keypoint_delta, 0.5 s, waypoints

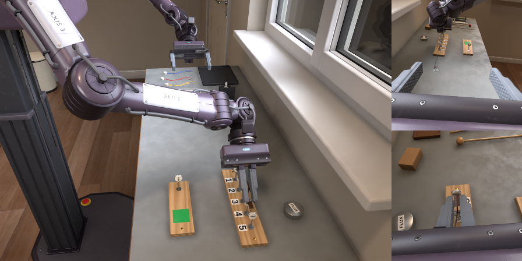R 127 499 471, 8 62 -78, -99 -1 -11, 9. L -13 369 946, 11 27 -96, -99 -1 -12, 110. Camera 577, 0 56 83, 100 0 0

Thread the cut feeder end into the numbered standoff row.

R501511494491500499510501501 L500500500500500500500500500
